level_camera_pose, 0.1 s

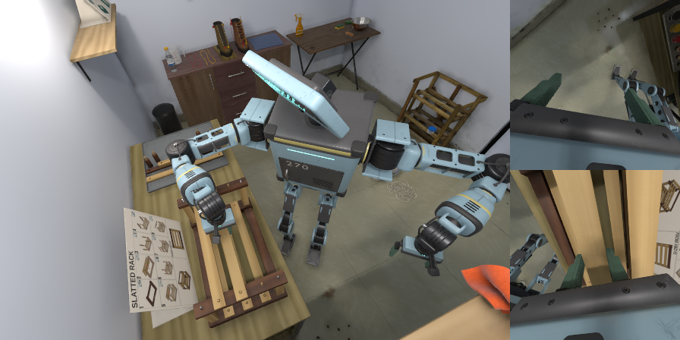R -200 844 388, 0 100 -1, -94 0 -33, 38. L 494 948 303, 0 100 0, -92 0 38, 110. Base. Camera 1084, -7 77 63, 100 9 0
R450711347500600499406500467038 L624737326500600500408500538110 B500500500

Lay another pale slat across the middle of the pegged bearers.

R450711347500600499406500467055 L623737326
